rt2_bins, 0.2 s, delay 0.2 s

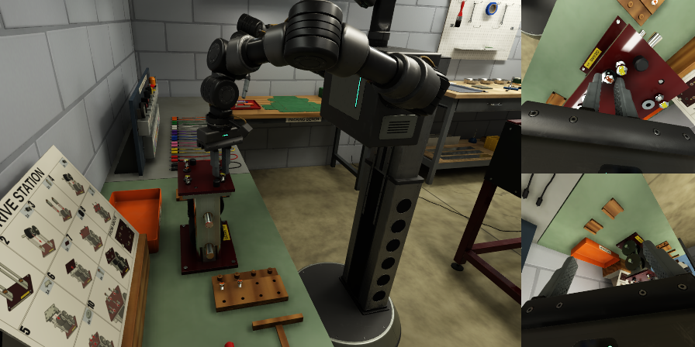R 455 -333 1122, 25 40 -88, -85 53 0, 100. L 567 176 1026, 0 0 -100, 90 43 0, 20. Camera 667 950 1394, -24 -87 -43, -97 24 4

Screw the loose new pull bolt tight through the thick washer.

0 128 128 128 128 128 128 24 128 128 128 128 128 137 237
